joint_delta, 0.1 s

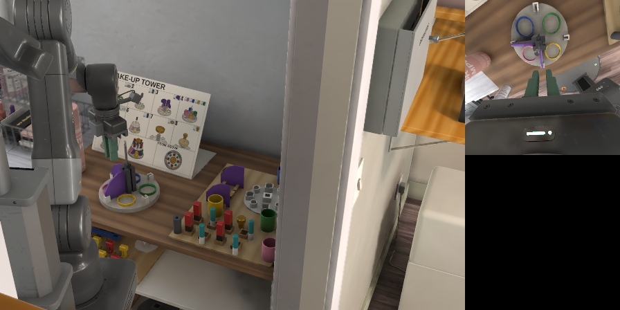R joints -9 24 105 0 52 51, 445 -8 161, 0 0 -100, -67 -75 0, 13. Torso joints 381. Base. Camera -1002 -455 1126, 84 7 -55, 9 -100 1

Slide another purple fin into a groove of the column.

R529465455500581515503
